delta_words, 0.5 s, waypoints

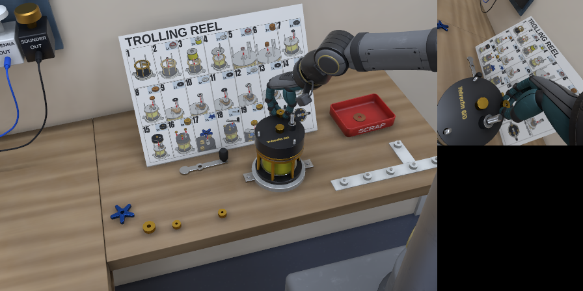R 93 697 796, 0 100 0, -73 -1 69, 12, tips 13 26 104, 20 51 106, 6 52 105. Base. Camera 1658, -4 70 71, 100 6 0

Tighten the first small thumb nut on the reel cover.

R down 1 tipnear 1 cw 25 close 12t501511497i499494498m499495498 B500500500
